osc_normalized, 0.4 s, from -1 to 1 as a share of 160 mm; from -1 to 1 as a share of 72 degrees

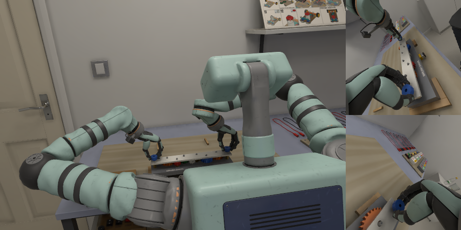R 470 -66 927, 0 0 -100, 5 -100 0, 18, tips 12 24 104, 20 54 105, 5 53 105. L 473 221 927, 0 0 -100, -33 94 0, 17, tips 14 -25 104, 21 -55 106, 5 -55 105. Base. Camera -299 228 1382, 93 -11 -36, -14 -99 -6

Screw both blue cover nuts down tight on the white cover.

[0.000, 0.004, 0.000, -0.004, -0.001, 0.012, 0.44, -0.026, -0.108, 0.026, 0.008, 0.055, 0.012, 0.000, 0.051, 0.014, 0.001, 0.005, -0.005, 0.004, -0.001, 0.057, 0.45, 0.001, 0.088, 0.020, 0.013, -0.067, 0.014, 0.000, -0.049, 0.014, 0.000, 0.000, 0.000]
